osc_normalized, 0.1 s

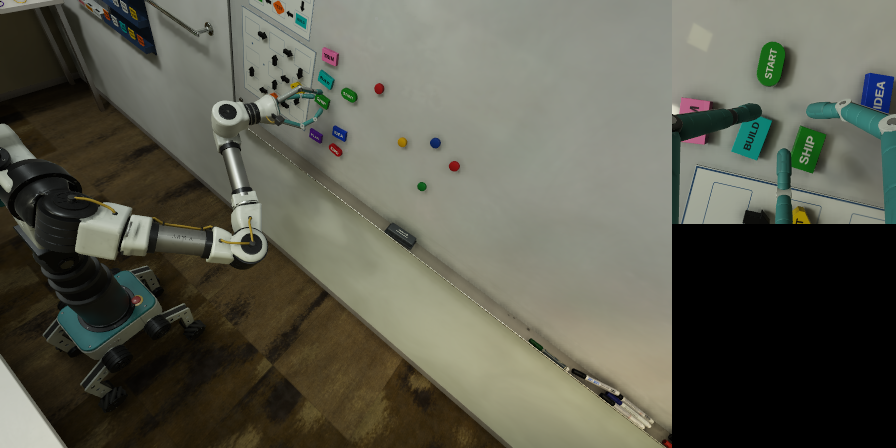R 778 -280 1197, 95 -31 1, 8 23 -97, 50, tips 0 -31 199, 28 16 200, -27 16 199. Base. Camera 22 -830 1819, 55 26 -79, 63 -76 19

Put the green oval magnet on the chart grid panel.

[0.029, -0.062, 0.035, -0.199, 0.093, -0.028, 0.43, 0.000, 0.000, 0.000, 0.000, 0.000, 0.000, 0.000, 0.000, 0.000, 0.000, 0.000, 0.000]
